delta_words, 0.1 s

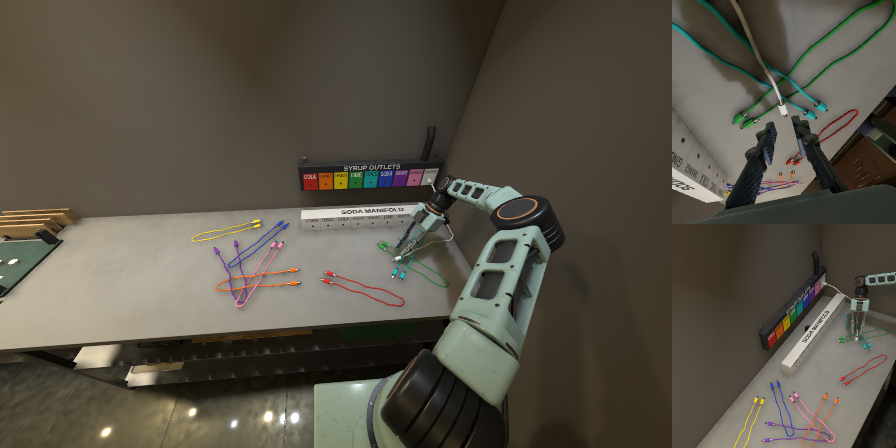R 263 680 574, -45 87 -19, 38 -1 -92, 30. Base. Head -4 44. Camera 757, 0 69 72, 100 0 0

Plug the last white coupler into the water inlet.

R left 1 down 14 near 3 close 7 B500500500 E501501
